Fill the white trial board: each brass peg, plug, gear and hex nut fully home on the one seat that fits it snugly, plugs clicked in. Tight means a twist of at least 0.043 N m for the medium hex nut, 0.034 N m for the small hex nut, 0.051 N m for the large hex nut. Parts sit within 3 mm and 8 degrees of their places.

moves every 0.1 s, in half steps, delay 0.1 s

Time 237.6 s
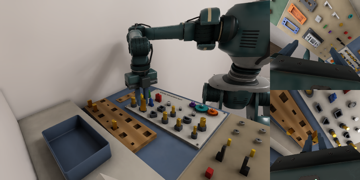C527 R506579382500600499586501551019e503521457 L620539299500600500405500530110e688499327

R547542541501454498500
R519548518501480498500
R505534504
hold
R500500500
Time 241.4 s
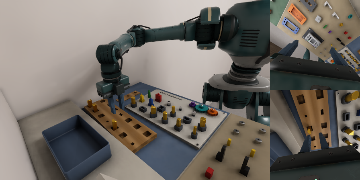C527 R474581371502600500578498563028e500523440 L620539299500600500405500530110e688499327

R481528492
R493540499
R500530500
R500512500
hold
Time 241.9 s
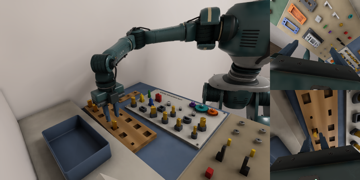C527 R471588370501600500578499562028e500525438 L620539299500600500405500530110e688499327

hold
hold
R500520500
R500538497499498502500
R501542498
R500528500
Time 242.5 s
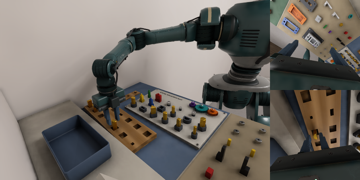C527 R471594369500600500578500563028e500526438 L620539299500600500405500530110e688499327

R500516500
hold
hold
R500500500500500500478
hold
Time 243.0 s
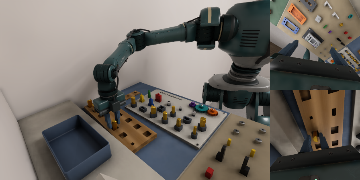C527 R471596369500600500578500563023e500527437 L620539299500600500405500530110e688499327

hold
hold
hold
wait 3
R500476500
R504448501
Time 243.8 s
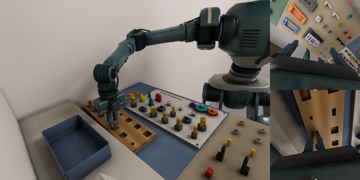C527 R471595370500600500578500563012e500526437 L620539299500600500405500530110e688499327

R523422501
R550412502
R587438505500498500500
R616474505
R628496505501498498500
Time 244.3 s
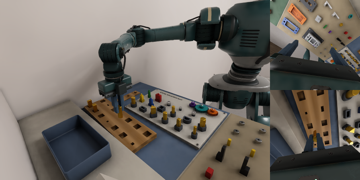C527 R485578370499600499577501564012e500523444 L620539299500600500405500530110e688499327

R631500507501496498500
R633500509
R631500507498498499500
R633500506498496499500
R633504506e495502462
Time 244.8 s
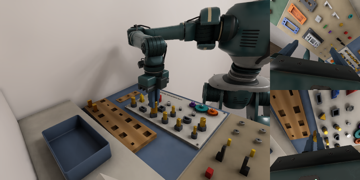C527 R519578372499600499576501566012e500523444 L620539299500600500405500530110e688499327

R623514505501498498500
R606528504501498498500
R569542505
R529548503
R507532501
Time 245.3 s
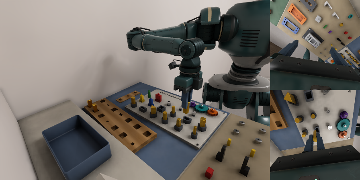C527 R544585373500600500574500567012e500527433 L620539299500600500405500530110e688499327

hold
hold
R500500500
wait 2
R500502500
R502504501501500498500
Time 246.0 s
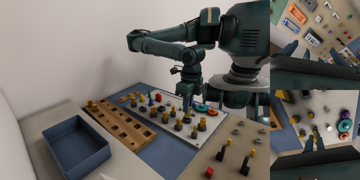C527 R545588373500600500574500567012e500527433 L620539299500600500405500530110e688499327

R500508503
R500510503501498498500
R500510500
R500510500
R500510500
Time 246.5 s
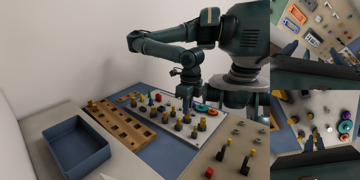C527 R545590374501600501574499568012e500528433 L620539299500600500405500530110e688499327

R500510500
R500510500
R500510500
R500510500
R500510500
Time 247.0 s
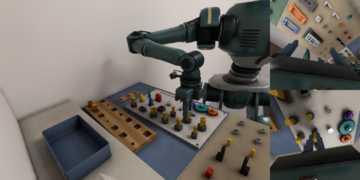C527 R545593374501600501574499568012e500529433 L620539299500600500405500530110e688499327

R500508500
hold
R500502500500500500510
R500502500500500500509
hold
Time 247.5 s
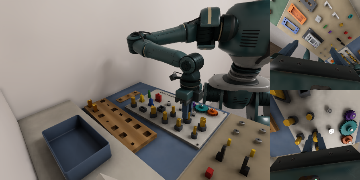C527 R545595374501600501574499568022e500529433 L620539299500600500405500530110e688499327

hold
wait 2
R500478500
R496454499500500500510
R478448505500502500500
R452456515
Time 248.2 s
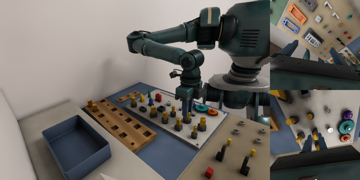C527 R544589374501600500574499568026e500527435 L620539299500600500405500530110e688499327

R417472525500504500500
R394490531500506500500
R381500537501508498500
R380502538503508500500
R380500538502508501500
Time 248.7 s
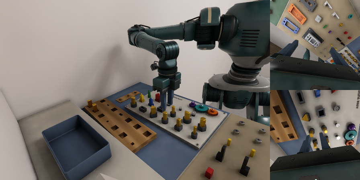C527 R519584381502600501577498564031e502521455 L620539299500600500405500530110e688499327

R380500536500506500500
R379500537500506500500
R379500537502508501500
R380500536500508503500
R380502536500506500500
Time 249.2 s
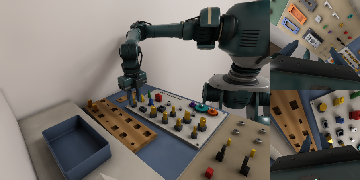C527 R487584391502600501581498558031e504519462 L620539299500600500405500530110e688499327

R380502536500506500500
R380500536502508501500
R384500534500508503500
R390500533500506503500
R411502525502504501500
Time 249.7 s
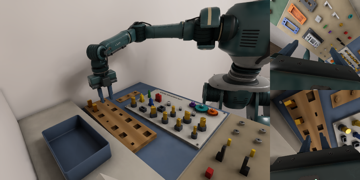C527 R456584400502600500585498553031e502521456 L620539299500600500405500530110e688499327

R436504517502504501500
R465514508
R489524501
R498520499
hold
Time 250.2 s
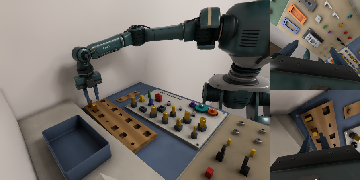C527 R444587404501600501586498551031e501523450 L620539299500600500405500530110e688499327

hold
R501500498
hold
hold
hold
R500520500499500502500
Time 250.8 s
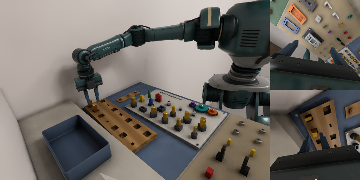C527 R444587404501600501586499551031e501523450 L620539299500600500405500530110e688499327

R500540500
R498542499497500500500
R498530499
R500514500
hold
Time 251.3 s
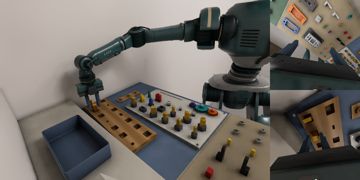C527 R444595404500600500586500551031e501525449 L620539299500600500405500530110e688499327

R500500500
R500500500500500500477
hold
R500500500
hold
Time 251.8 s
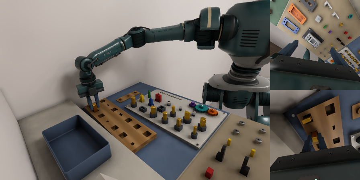C527 R444595404500600500586500551017e501525449 L620539299500600500405500530110e688499327

hold
hold
R500478500
R503454500
R518426497
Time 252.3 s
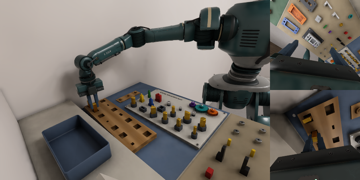C527 R444591404500600499586500551016e501524451 L620539299500600500405500530110e688499327

R539414496500498500500
R575436494500494500500
R603470492500492500500
R617492490501490498500
R623498490500490497500
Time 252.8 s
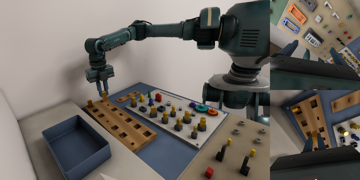C527 R464578402499600500583501556016e505517464 L620539299500600500405500530110e688499327

R624500491498492499500e520484542
R624500491500492500500e516492531
R624500488501490498500e512494526
R624502488500490497500e507496511
R624502488500492497500
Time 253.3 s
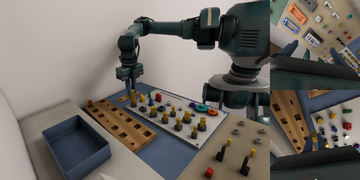C527 R497578399499600500578500562016e509514473 L620539299500600500405500530110e688499327

R623502490498492499500
R611516491500492500500
R593532491500492497500
R558544496
R523544498
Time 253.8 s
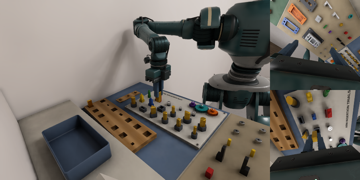C527 R522584397500600500574500567016e507515470 L620539299500600500405500530110e688499327

R506528499500500500500
hold
R500500500
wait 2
R500502500
R500506500
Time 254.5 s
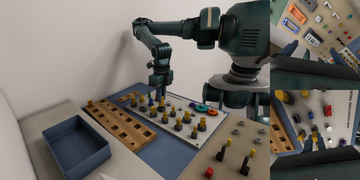C527 R523588397500600500574500567016e507515468 L620539299500600500405500530110e688499327

R500508500
R502510501
R503510500
R501510498
R498508499
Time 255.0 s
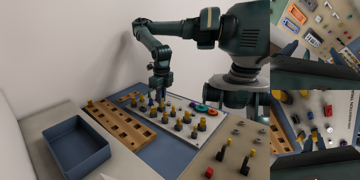C527 R523590397500600500574500567016e506516467 L620539299500600500405500530110e688499327

R499510502
R500510500
R500510500
R500510500
R500510500
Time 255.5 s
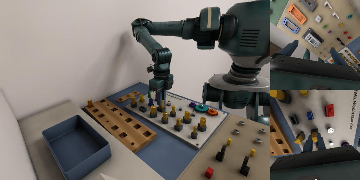C527 R523593397500600500574500567016e506516467 L620539299500600500405500530110e688499327

R500508500
R500504500501500498500
R500504500501500498510
R500504500500500500509
hold
